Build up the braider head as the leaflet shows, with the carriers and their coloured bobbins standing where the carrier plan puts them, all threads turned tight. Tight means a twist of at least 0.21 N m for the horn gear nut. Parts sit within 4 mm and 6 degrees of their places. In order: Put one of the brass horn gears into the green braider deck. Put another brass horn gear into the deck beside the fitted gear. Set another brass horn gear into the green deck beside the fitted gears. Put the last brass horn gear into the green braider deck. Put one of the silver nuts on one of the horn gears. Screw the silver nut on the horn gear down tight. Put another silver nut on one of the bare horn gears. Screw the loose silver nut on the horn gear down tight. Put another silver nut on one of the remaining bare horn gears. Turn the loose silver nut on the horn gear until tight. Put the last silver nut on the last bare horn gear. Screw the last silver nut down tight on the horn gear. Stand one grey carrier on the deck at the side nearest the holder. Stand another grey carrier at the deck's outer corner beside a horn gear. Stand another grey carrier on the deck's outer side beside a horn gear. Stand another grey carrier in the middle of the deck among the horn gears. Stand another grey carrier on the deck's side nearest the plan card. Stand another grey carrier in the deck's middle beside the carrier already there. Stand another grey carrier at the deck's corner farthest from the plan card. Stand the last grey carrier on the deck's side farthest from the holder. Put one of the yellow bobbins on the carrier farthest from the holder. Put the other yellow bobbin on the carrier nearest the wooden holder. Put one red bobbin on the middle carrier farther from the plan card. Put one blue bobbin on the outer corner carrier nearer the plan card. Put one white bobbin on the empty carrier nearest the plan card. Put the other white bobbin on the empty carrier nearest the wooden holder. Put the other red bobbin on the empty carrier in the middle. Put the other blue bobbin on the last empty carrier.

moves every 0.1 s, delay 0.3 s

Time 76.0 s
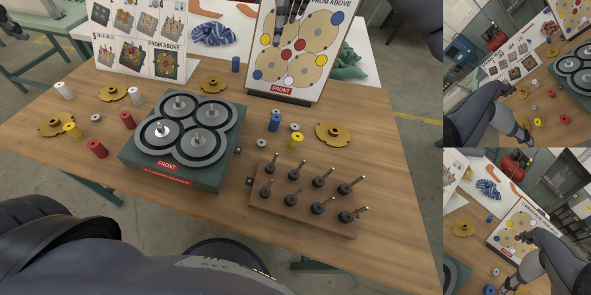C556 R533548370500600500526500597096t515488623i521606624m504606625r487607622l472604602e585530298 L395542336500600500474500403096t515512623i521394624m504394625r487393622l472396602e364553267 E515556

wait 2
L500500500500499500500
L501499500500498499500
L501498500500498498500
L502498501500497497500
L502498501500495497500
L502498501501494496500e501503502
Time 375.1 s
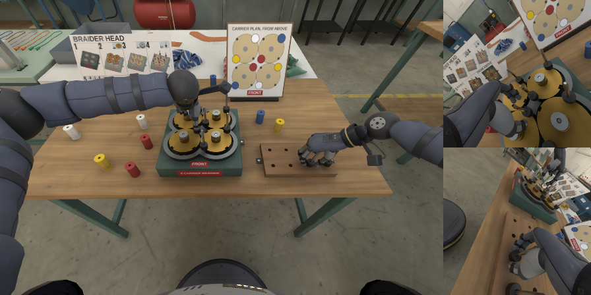C552 R576630339500600500405500530021t515528625i524565625m506564626r490540566l478539559e632560266 L476604366501600498521497402044t515483624i524424626m507424625r490459560l478460555e405551312 E500552

Ri499492497 L453507492
Rr500500497 L449512491r500500502l500500501e460505468
Rr500500497l501500498 L448513490501500500500r500499501e464503466
Rl501500498 L449513490r500499501
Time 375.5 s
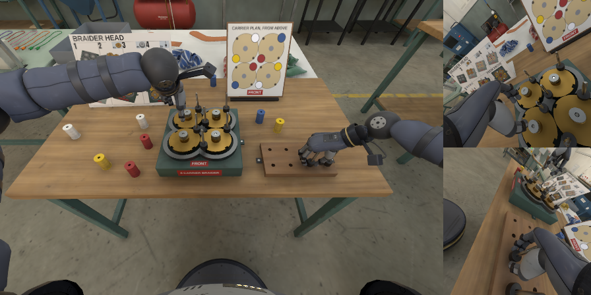C552 R576630339500600500405500530019t515529624i524564625m506563625r490540565l479539559e632560266 L465595364501600498521497402045t515483624i524424626m507424625r490460564l478460558e395547306 E500552

R500499500r500500497l500500498 L449513490l501501501
R500497500r500500497l500500498 L449513490
R500493500 L449513490
R499486500r500501497l500501498 L448513490
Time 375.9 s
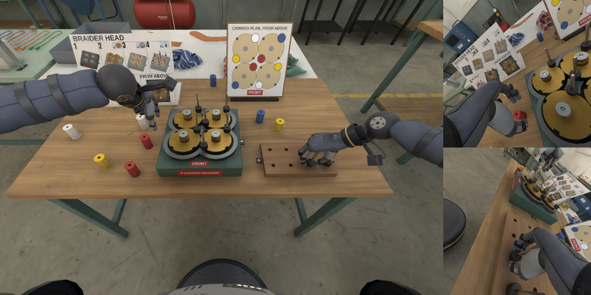C552 R576630339500600500405500530018t515530624i524564625m506563625r490540561l479539555e632560266 L442600360501600498520498402045t515483624i524424626m507424625r490460566l478460559e379549291 E500552

R497479500500501500500 L448513490501500501500
R493471501500504500500t501517495m500491496 L449513490
R487465500500506500500t501520494i498491498m500490496r499501499l500501499 L450512491
R481460501500509500500t502522493i498489497m500488495 L454511492
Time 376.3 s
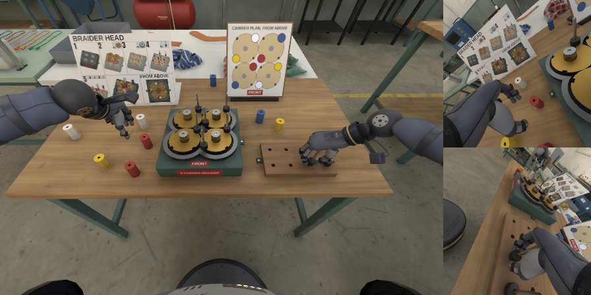C552 R576627339500600500405500530018t515530624i524564625m506563625r491540558l479540553e632559266 L419606355501600498520498402045t515483624i524424626m507424625r490460566l479461560e368552273 E500552

R476457501500511500500t502523492r499501499l500501499 L460510493
R474455501500512500500r500502499 L472507494
R473455502500513500500 L484504497
R473456502500513500500 L493502499
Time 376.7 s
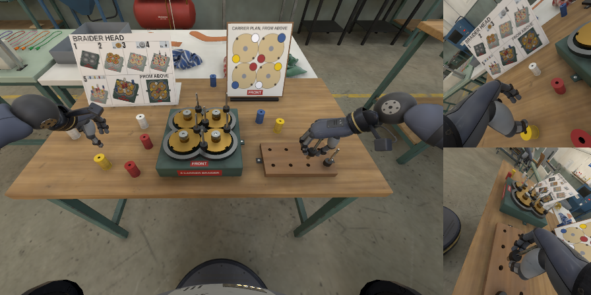C552 R571613339500600500408500539018t515530624i524564625m506563625r490542557l478541552e633555265 L398612352500600499520499402045t515483624i524424626m507424625r490460566l479461560e363552258 E500552

R472458502500513501500
R467466501500513501500e490486521 Le500500501
R461475501500513500500
R455485502500513500500
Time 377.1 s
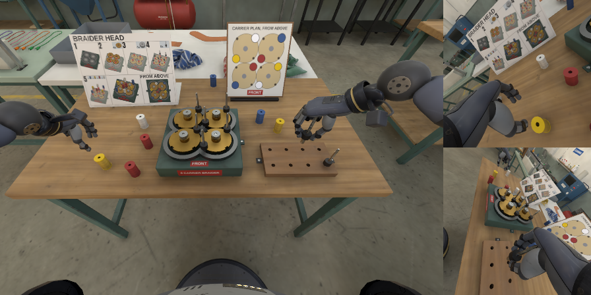C552 R559593340501600500417500556017t515531624i524564625m506563625r490543556l478542551e631551269 L389614350500600499520499402045t515483624i524424626m506424625r490460566l479461560e361552253 E500552

R451493503500513500500
R449498503500513500500 L500500500
R448500503500513500500e465490541
R448499502500513501500e459490540
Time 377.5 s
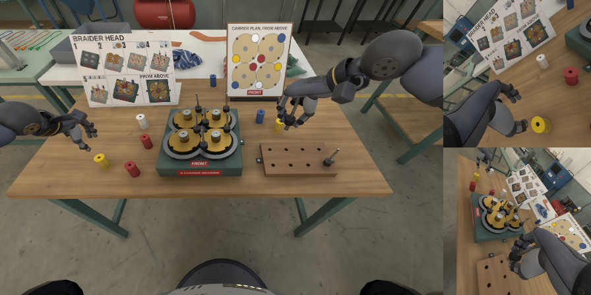C552 R542582341500600500429500571017t515531624i524564625m506563625r490543556l478542551e625546281 L389614350500600499520499402045t515483624i524424626m506424625r490460566l479461560e361552253 E500552

R448499502500513501500e454490538
R447500502500513500500e450491536
R447499503501513500500e446490532
R448500503501513500500e444491527
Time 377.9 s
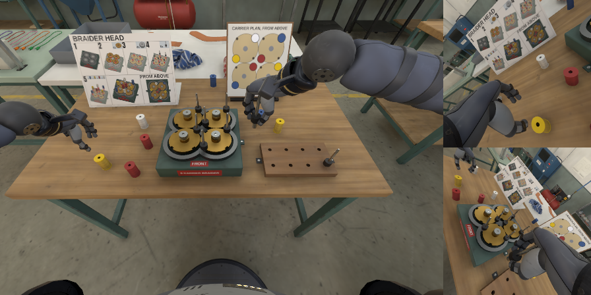C552 R519581342500600500445500583017t515531624i524564625m506563625r490543556l478542551e610542299 L389614350500600499520499402045t515483624i524424626m506424625r490460566l479461560e361552253 E500552

R449501502500513500500e442492522
R451506502500513500500
R454513502501513501500
R458522502501513501500
